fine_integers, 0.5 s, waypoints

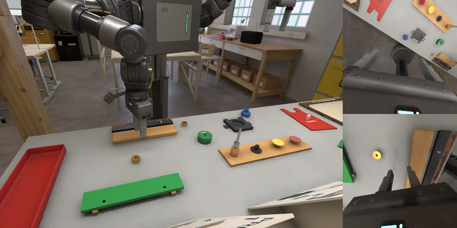R 467 -381 68, 0 0 -100, -100 4 0, 37. L 546 184 385, 0 0 -100, 0 -100 0, 110. Camera 930 -590 414, -70 52 -49, 58 81 3
46672,-38102,6836,-21785,22618,-68,3714,54569,18438,38517,-31408,-2,22,11000

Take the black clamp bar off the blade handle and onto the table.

37177,-32248,6070,-17937,25111,-1180,3714,54559,18477,38514,-31415,-26,8,11000
